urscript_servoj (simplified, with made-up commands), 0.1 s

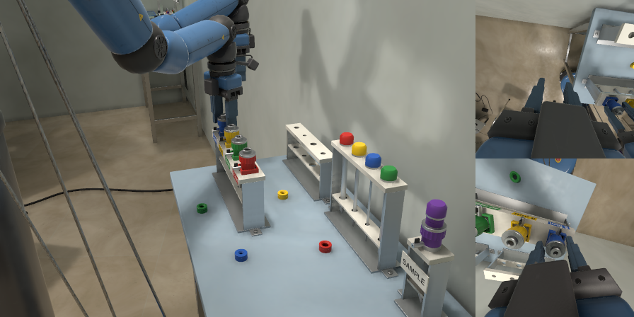R joints -51 30 61 0 -91 -155, 411 202 170, -1 0 -100, -44 90 1, 45. L joints 25 19 88 0 -108 -29, 506 411 225, 0 0 -100, -7 -100 1, 40. Torso joints 834. Base. Camera 192 -887 584, 20 88 -43, 97 -24 -4
right: servoj([-0.8973, 0.5280, 1.0628, 0.0062, -1.5920, -2.7029])
right: rq_move(133)
left: servoj([0.4318, 0.3385, 1.5379, 0.0031, -1.8815, -0.5009])
left: rq_move(146)
set_torso([0.834])
set_base([0.000, 0.000, 0.0000])

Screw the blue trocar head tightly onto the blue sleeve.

right: servoj([-0.8970, 0.5300, 1.0602, 0.0061, -1.5924, -2.8825])
right: rq_move(163)
set_base([0.000, 0.000, 0.0004])
